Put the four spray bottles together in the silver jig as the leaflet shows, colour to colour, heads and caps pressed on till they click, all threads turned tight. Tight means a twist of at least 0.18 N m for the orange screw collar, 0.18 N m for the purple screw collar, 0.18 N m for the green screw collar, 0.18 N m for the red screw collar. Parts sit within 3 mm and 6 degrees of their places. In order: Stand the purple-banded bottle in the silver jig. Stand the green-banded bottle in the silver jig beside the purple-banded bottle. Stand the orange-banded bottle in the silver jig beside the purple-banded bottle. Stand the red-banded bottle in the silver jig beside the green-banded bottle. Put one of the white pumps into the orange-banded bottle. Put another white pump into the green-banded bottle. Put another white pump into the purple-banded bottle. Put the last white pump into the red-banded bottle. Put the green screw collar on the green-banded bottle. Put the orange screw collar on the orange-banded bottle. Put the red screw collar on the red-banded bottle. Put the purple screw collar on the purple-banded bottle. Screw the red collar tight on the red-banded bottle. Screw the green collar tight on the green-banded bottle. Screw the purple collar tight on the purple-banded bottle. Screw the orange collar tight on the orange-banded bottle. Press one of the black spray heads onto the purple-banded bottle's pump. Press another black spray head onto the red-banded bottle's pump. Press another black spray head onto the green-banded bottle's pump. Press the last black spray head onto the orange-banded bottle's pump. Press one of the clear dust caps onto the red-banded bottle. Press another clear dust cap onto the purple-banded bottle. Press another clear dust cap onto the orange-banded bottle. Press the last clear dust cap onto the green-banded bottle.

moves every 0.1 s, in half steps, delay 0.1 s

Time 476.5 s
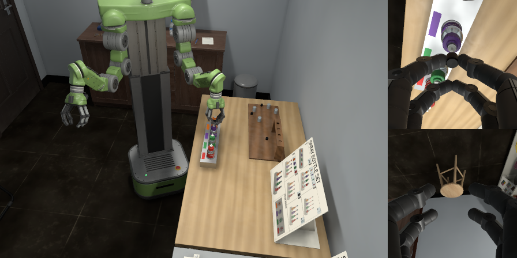C540 R361742546488587452597500475040t518472646i518528647m482528646r482472646e384739632 L533772590503599483599500517010t519512647i518486646m482494645r482506645e504745664

Lt500495498i500508497m500505498r500495498
L501498503t500496498i500507498m500504499r500496499
L501500503t500494498i500509497m500506498r500494498
L502508504t500490495i500514494m500512494r500488494
L504514505t500488495i500517493m500514493r500486493
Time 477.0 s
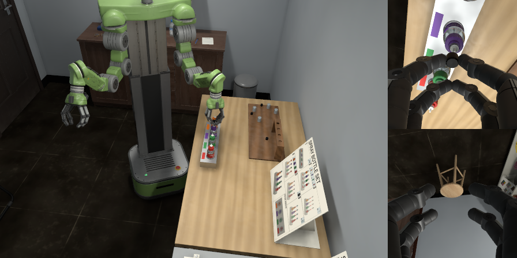C540 R362742545488587451597500475040t518472646i518528647m482528646r482472646e384739632 L533773590503599484599500517011t519513647i518486647m482494646r482506646e504745664

L504518505m500514493r500486493
L502516504i500517493
L502510504
hold
hold
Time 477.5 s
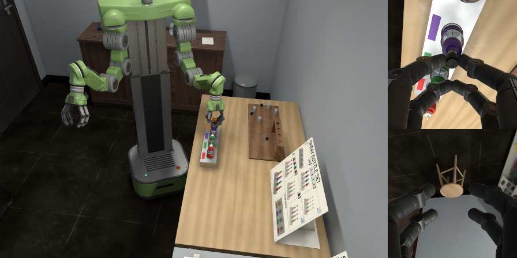C540 R362742545488587452597500475040t518472646i518528647m482528646r482472646e384739632 L534776591503599484599500517010t519512646i518486646m482495645r482506645e504747665

L499504502t499488495i500518492m500515492r500485492
L499508502t499487495i500519492m500516492r500484492
L501510503t500484493i500523489m500520489r500480489
L501512503t500482491i500526487m500523487r500477487
L501514503t500479489i500530484m500526484r500474484
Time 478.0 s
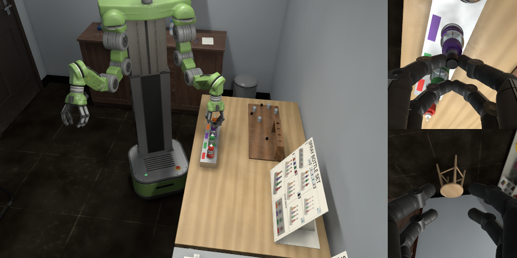C540 R362742546488587451597500475040t518472646i518528647m482528646r482472646e384739632 L533777591503599484599500517010t518512646i518487646m482495645r482505645e504747665

L501516503t500477488i500533482m500529481r500471481
L501518503t500475486i500536478m500532477r500468477
L501518503t500474485i500538477m500534476r500466476
L501520503
L501520503
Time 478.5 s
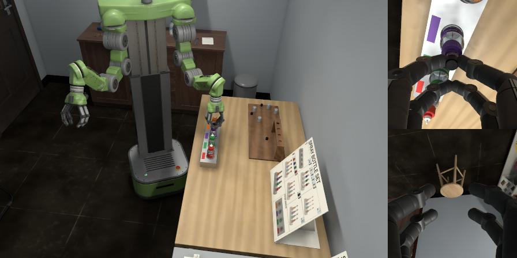C540 R361742546488587451597499475040t518472646i518528647m482528646r482472646e384739632 L533780591503599484599500517008t518511645i518487646m482495645r482505645e504749666

L501512503
L501506503
L501498503
L501490503
L499490502
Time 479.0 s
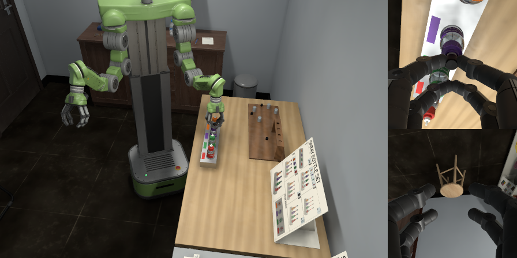C540 R362742545488587452597500475040t518472646i518528647m482528646r482472646e384739632 L533779591503599484599500517009t518511645i518487646m482495645r482505645e504748666

L499494502t501480490i499531483m500527483r500473483
Lt501486494i499523490m500518490r500481490
Lt500489496i499519492m500515493r500485493
L501498503t500488495i499519492
Lt500491496i499515494m500512494r500488494
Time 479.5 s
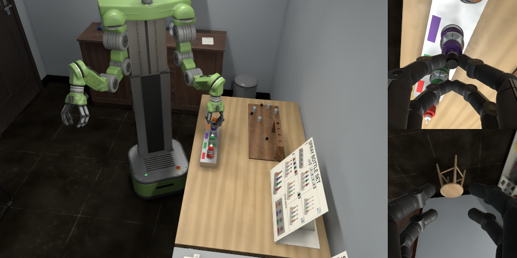C540 R362742546488587451597500475040t518472646i518528647m482528646r482472646e384739632 L533778591503599484599500517010t519512646i518487646m482495645r482505645e504748666

Lt500496498i500505498m500504498r500496498
Lt500500499i500499500m500500499r500500499
Lt500501500i500499500m500499500r500501500
Lt500501500i500499500m500499500r500501500
Lt500502500i500498500m500498500r500502500
Lt500506500i500494500m500493500r500507500
Lt500509500i500491500m500487501r500513501
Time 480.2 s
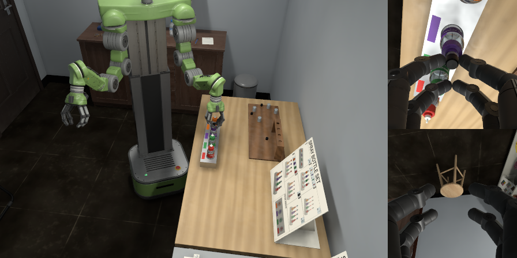C540 R362742545488587452597500475040t518472646i518528647m482528646r482472646e384739632 L533778591503599484599500517018t519516646i518482647m482491646r482509646e504748666

Lt500506500i500494500m500487501r500512501
Li500498500r500509501
hold
hold
L501496503
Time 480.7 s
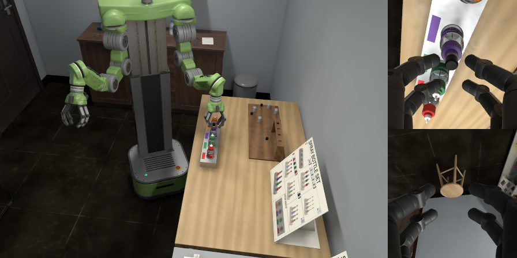C540 R362742545488587452597500475040t518472646i518528647m482528646r482472646e384739632 L533778591503599484599500517029t519522646i518477647m482478647r482522647e504748666

L501484503
L505472503500498500500t500501500m500499500r500501500
L529468506499486497500
L559472508498472496500
L587482511496460495500
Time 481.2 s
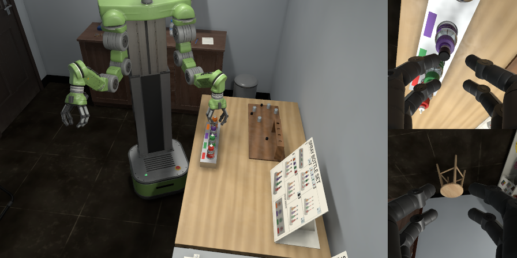C540 R361742545488587451597500475040t518472646i518528647m482528646r482472646e384739632 L540772591506598483596499527030t519523646i518477647m482477647r482523647e506744664

L604496515496450495500
L611508515496446495500
L613516516494446494500
L610524516494448494500
L605532516494448494500
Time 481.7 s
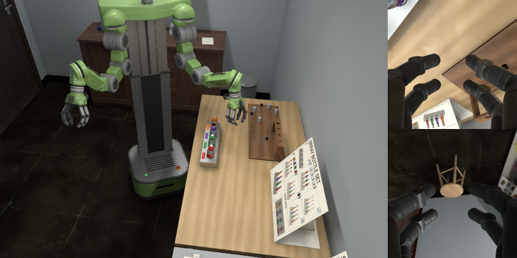C540 R362742545488587451597500475040t518472646i518528647m482528646r482472646e384739632 L570775595517598486572498569030t519523646i518477647m482477647r482523647e517743662

L602540514495448492500
L600548513495452492500
L599554512495454492500
L596558512495454492500
L584556512495458492500
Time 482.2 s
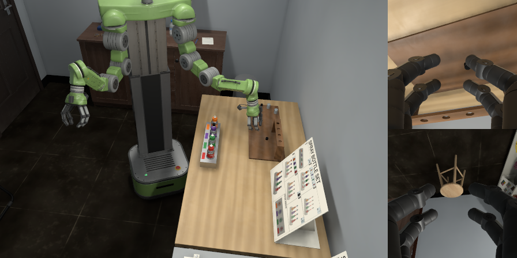C540 R362742545488587451597500475040t518472646i518528647m482528646r482472646e384739632 L598789598526596493534498594030t519523646i518477647m482477647r482523647e529742658

L571550511495464492500
L550536507496474495500
L530522505498486496500
L512510503498494496500
L501502503
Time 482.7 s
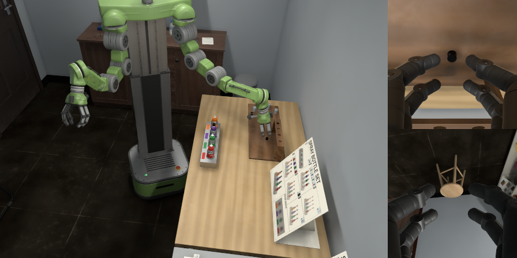C540 R362742545488587451597500475040t518472646i518528647m482528646r482472646e384739632 L610798599530595497514499599030t519523646i518477647m482477647r482523647e536739655

hold
hold
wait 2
L497500501
L497500501
hold
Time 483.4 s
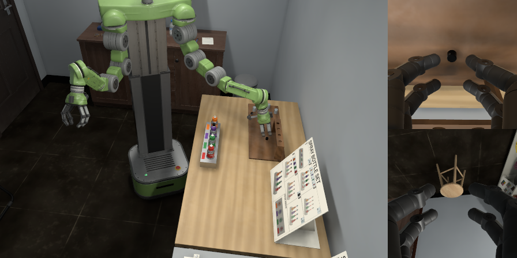C540 R362742545488587452597500475040t518472646i518528647m482528646r482472646e384739632 L610798599530595496514500599030t519523646i518477647m482477647r482523647e535740655

hold
L507512500
L517526499
L522530499
L521528501
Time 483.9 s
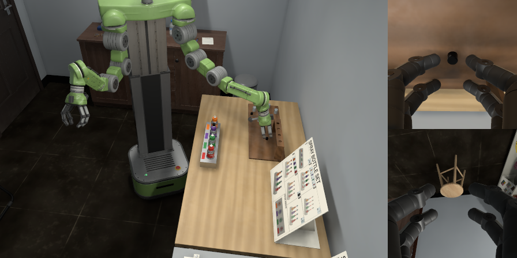C540 R362742546488587451597500475040t518472646i518528647m482528646r482472646e384739632 L613803598530595496514499599030t519523646i518477647m482477647r482523647e538738654

L516522501
L512516500
L504508500
L501500503
Li500499500
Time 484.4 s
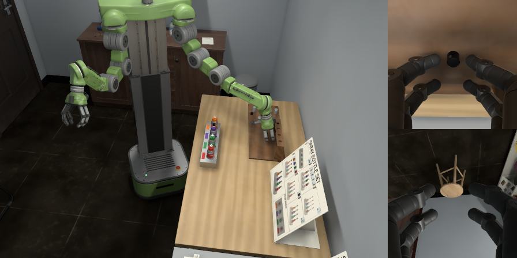C540 R362742546488587451597500475040t518472646i518528647m482528646r482472646e384739632 L616807598530595496514500599030t519523646i518478646m482477647r482523647e541736652

Lt500498500i500502500m500503500r500497500
Lt500496500i500504500m500505500r500494500
Lt500496500m500505500
Lt500496500i500504500m500505500r500494500
Lt500496500i500504500m500505500r500494500
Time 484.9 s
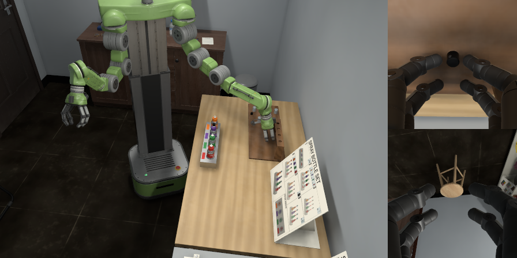C540 R362742545488587452597500475040t518472646i518528647m482528646r482472646e384739632 L616807598530595496514500599023t519519646i518480646m482482647r482517647e541736653

Lt500496500i500504500m500505500r500494500
Lt500496500i500504500m500505500r500494500
Lt500496500i500504500m500505500r500494500
Lt500496501i500504501m500505500r500494500
Lt500501500i500499500m500505500r500494500
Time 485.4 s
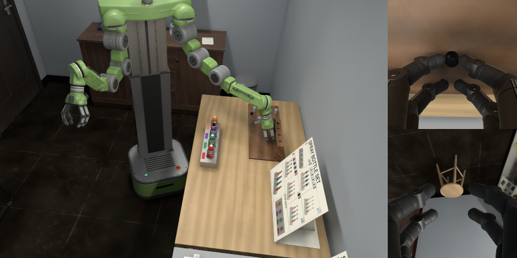C540 R362742546488587451597500475040t518472646i518528647m482528646r482472646e384739632 L616806598530595496514500599014t519513647i518484647m482489647r482508647e541736653

Lt500501500m500505500
Lt500498499i500503499m500501499r500498499
Lt500493498i500509498m500506497r500493496
Lt500489496i500514495m500511494r500488493
Lt500488495i500517493m500514493r500485492
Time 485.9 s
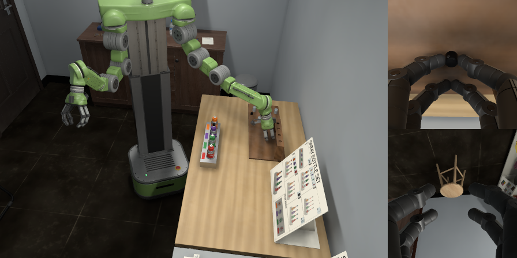C540 R362742546488587451597500475040t518472646i518528647m482528646r482472646e384739632 L616807598530595496514500599011t519512646i518485647m482492646r482504646e541736653

hold
Lt500490496i500516494
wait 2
L491486504
L479470503
L463450498500502500500i500515494m500512494r500488494
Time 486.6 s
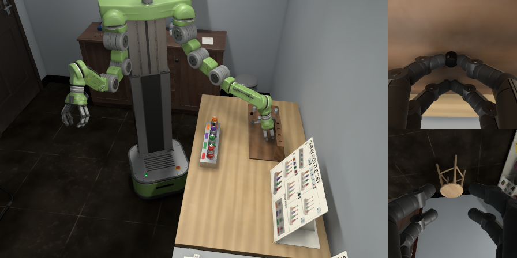C540 R362742545488587452597500475040t518472646i518528647m482528646r482472646e384739632 L615806598530595496514500599011t519512646i518485646m482493646r482504646e540737653

L446438492500506500500i500516494m500513494r500487494e466522505
L427438474500514500500
L412444455500524500500
L404448446500528500500
L402452442500530500500
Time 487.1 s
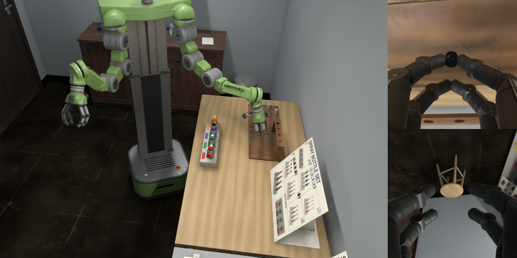C540 R362742546488587452597500475040t518472646i518528647m482528646r482472646e384739632 L597790591530595491527500596011t519512646i518485646m482493646r482504646e527743654

L402454442500530500500
L400456441498530499500
L398462441498530499500
L398466441500530500500
L399468440500532500500
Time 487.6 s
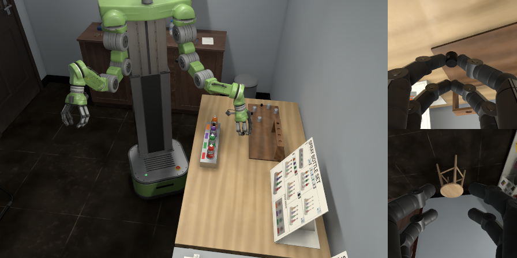C540 R362742545488587452597500475040t518472646i518528647m482528646r482472646e384739632 L572780577529594483550500587011t519512646i518485646m482493646r482504646e517742652

L397472439497532501500
L398478441497530501500t500492497i500511496m500509496r500491496
L399482442498530499500t500493498i500510497m500507497r500493497
L404484446498530499500t500495498i500508497m500505498r500495497
L415490452500526500500
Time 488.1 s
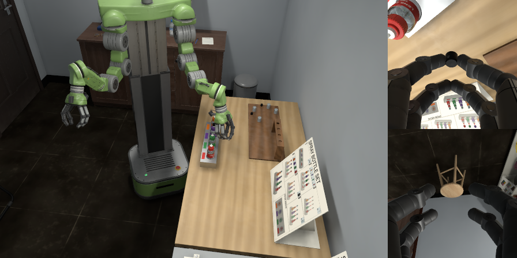C540 R362742545488587452597500475040t518472646i518528647m482528646r482472646e384739632 L544773560524594475573500569011t519512647i518485647m482493646r482504646e507739645

L438492464499520502500i500508497
L463494480497512501500r500494498
L485498493
L497498501499502502500
L501498503
